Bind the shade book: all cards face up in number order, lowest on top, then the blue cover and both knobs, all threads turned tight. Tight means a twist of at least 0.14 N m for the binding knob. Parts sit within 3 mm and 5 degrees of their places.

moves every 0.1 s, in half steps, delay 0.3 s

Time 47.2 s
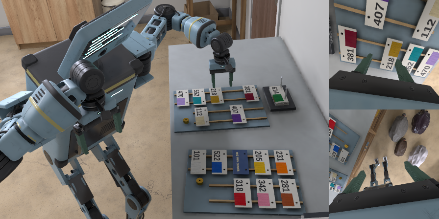C537 R439685464500600500428500431110e380666432 L536755627500600500400500501065e479684676

L450510506e456492504
L470508504e470496504
L483504503
hold
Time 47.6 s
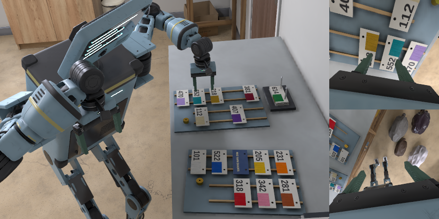C537 R439685464500600500428500431110e380666432 L520758629500600500400500501065e465683679

hold
hold
hold
hold
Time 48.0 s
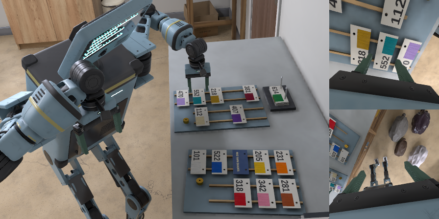C537 R440685464500600500428500431110e380666432 L518759629500600500400500501065e463682679

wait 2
L500520500
L501540499
L501544499
L500536500e513512502
L500526500e507512501
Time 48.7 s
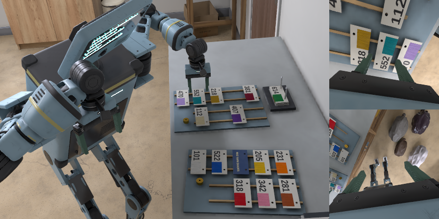C537 R439685464500600500428500431110e380666432 L517762629500600500400500501065e465683679

L500518500
hold
L500502500
hold
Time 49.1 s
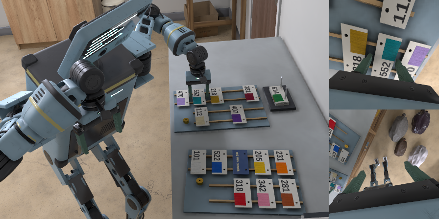C537 R439686464500600500428500431110e380666432 L518769629500600500400500501065e467685679

hold
L500500500500502500483
hold
L500500500500500500500
hold
